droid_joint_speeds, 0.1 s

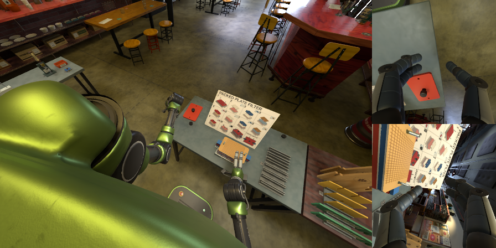R joints -33 -29 121 -35 -58 20, 460 -104 208, 98 18 -12, 4 40 92, 46, tips 0 -32 145, 12 30 147, -12 31 147. L joints 20 16 85 -33 -77 -124, 554 454 123, 0 1 -100, 26 96 1, 48, tips 0 33 146, 12 -32 147, -12 -32 147. Torso joints 748. Base. Camera 92 38 921, 47 29 -84, 53 -85 0

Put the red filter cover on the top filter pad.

[0.43, -0.05, 0.38, 0.12, -0.21, -1.38, 0.64, 0.000, 0.000, 0.000, 0.000, 0.000, 0.000, 0.000, 0.000, 0.000, 0.00, 0.00, 0.00, 0.00, 0.00, 0.00, 0.62, 0.000, 0.000, 0.000, 0.000, 0.000, 0.000, 0.000, 0.000, 0.000, 0.000, 0.000, 0.000, 0.00]
